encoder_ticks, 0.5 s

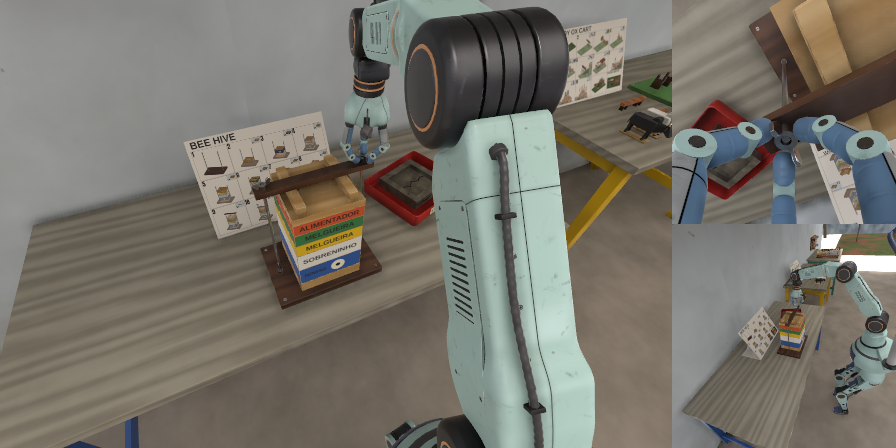R joints 23 28 71 4 73 -46, 524 -217 1084, 1 0 -100, 92 38 1, 20, tips 0 -17 146, 15 8 147, -18 10 146. Torso joints 272. Base. Camera 40 167 1521, 57 -37 -74, -54 -84 0
2310,2369,2859,2088,2876,1520,20,0,-17,146,15,8,147,-18,10,146,272,0,0,2048

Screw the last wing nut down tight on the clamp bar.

2309,2369,2858,2088,2876,1520,16,0,-10,146,14,9,147,-18,11,146,272,0,0,2048
